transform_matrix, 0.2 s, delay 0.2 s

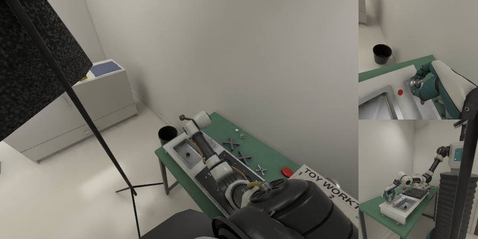R 506 -433 910, 1 3 -100, 72 -70 -1, 23, tips 16 28 124, 24 66 125, 6 67 125, -10 43 56, -22 42 50. Base. Head -30 44. Camera 64 -46 1568, 62 -36 -70, -50 -87 0
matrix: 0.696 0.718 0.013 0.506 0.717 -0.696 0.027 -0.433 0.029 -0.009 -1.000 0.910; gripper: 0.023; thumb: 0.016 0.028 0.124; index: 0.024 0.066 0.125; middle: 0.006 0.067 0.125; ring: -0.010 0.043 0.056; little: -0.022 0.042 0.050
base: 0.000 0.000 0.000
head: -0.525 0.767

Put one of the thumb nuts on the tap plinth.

matrix: 0.989 -0.148 0.009 0.504 -0.148 -0.989 0.022 -0.433 0.006 -0.023 -1.000 0.910; gripper: 0.008; thumb: 0.016 0.040 0.121; index: 0.022 0.058 0.123; middle: 0.006 0.056 0.121; little: -0.021 0.042 0.050
head: -0.523 0.767
